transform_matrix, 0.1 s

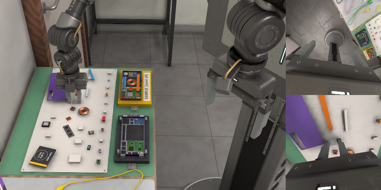R 390 -554 12, 0 0 -100, -78 62 0, 28. L 368 120 445, 0 0 -100, 0 -100 0, 110. Base. Camera 840 398 957, -48 -57 -67, -77 63 1
right matrix: -0.623 -0.782 -0.001 0.390 -0.782 0.623 0.002 -0.554 -0.001 0.002 -1.000 0.012; gripper: 0.028
left matrix: 1.000 0.001 0.000 0.368 0.001 -1.000 0.001 0.120 0.000 -0.001 -1.000 0.445; gripper: 0.110
base: 0.000 0.000 0.000

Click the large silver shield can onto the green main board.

right matrix: -0.623 -0.782 -0.001 0.390 -0.782 0.623 0.002 -0.554 -0.001 0.002 -1.000 0.013; gripper: 0.017
